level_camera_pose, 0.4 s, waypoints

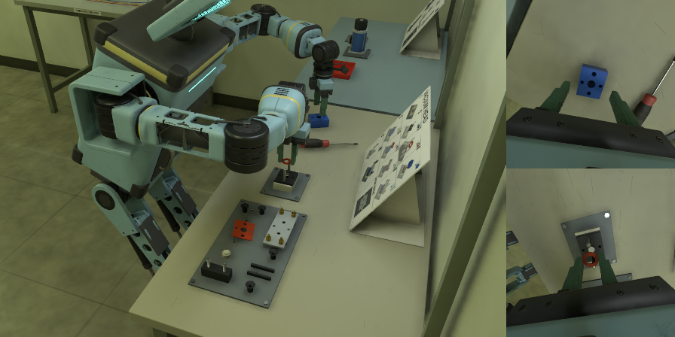R 106 760 1143, 0 100 2, 93 1 -36, 28. L 248 785 1522, -1 100 0, 14 0 -99, 74. Base. Camera 856, 0 57 82, 100 -1 0
R526690536500600502593501464028 L562696631499600500514500401074 B500500500

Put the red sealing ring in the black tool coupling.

R527693535499600502593501464000
